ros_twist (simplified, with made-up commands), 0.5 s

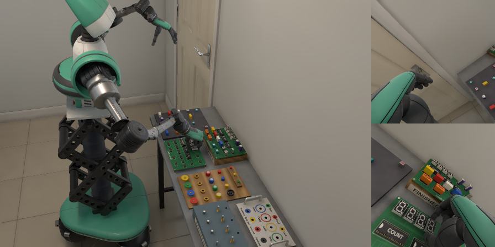R 450 -232 20, 0 1 -100, 100 -1 0, 17, tips 15 25 124, 15 69 125, 6 45 63, -10 43 56, -22 42 51. L 400 201 390, 0 0 -100, -100 0 0, 96, tips 15 12 123, 21 -106 124, 4 -106 125, -13 -107 122, -28 -104 102. Base. Camera 30 -1479 1119, 23 77 -59, 96 -27 2

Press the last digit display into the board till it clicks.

right_twist: {linear: {x: 0.004, y: -0.002, z: 0.028}, angular: {x: 0.07, y: -0.06, z: 0.02}}
right_gripper: {position: 0.019}
right_thumb: {thumb_x: 0.000, thumb_y: -0.002, thumb_z: 0.000}
right_index: {index_x: 0.000, index_y: 0.002, index_z: 0.000}
right_middle: {middle_x: 0.000, middle_y: -0.002, middle_z: 0.018}
right_ring: {ring_x: 0.001, ring_y: -0.007, ring_z: 0.019}
right_little: {little_x: 0.002, little_y: -0.007, little_z: 0.013}
left_twist: {linear: {x: 0.000, y: 0.000, z: 0.000}, angular: {x: 0.00, y: 0.00, z: 0.00}}
left_gripper: {position: 0.096}
left_thumb: {thumb_x: 0.000, thumb_y: 0.000, thumb_z: 0.000}
left_index: {index_x: 0.000, index_y: 0.000, index_z: 0.000}
left_middle: {middle_x: 0.000, middle_y: 0.000, middle_z: 0.000}
left_ring: {ring_x: 0.000, ring_y: 0.000, ring_z: 0.000}
left_little: {little_x: 0.000, little_y: 0.000, little_z: 0.000}
cmd_vel: {linear: {x: 0.000, y: 0.000}, angular: {z: 0.000}}
